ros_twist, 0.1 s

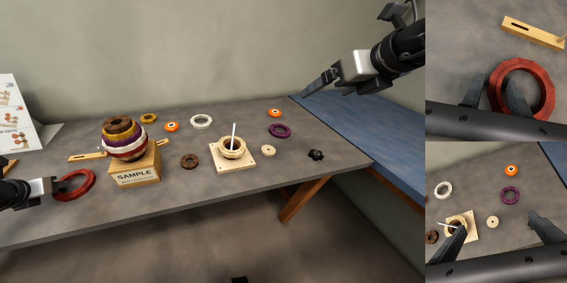R 451 -334 297, 64 2 -76, 3 -100 0, 105. L 430 476 22, 61 14 -78, 23 -97 0, 39. Base. Head -6 43. Camera 122 -9 461, 73 -8 -68, -10 -99 0

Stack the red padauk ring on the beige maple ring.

right_twist: {linear: {x: 0.000, y: 0.000, z: 0.000}, angular: {x: 0.00, y: 0.00, z: 0.00}}
right_gripper: {position: 0.105}
left_twist: {linear: {x: 0.001, y: -0.003, z: -0.001}, angular: {x: 0.00, y: 0.00, z: 0.00}}
left_gripper: {position: 0.010}
cmd_vel: {linear: {x: 0.000, y: 0.000}, angular: {z: 0.00}}
head: {pan: 0.00, tilt: 0.00}
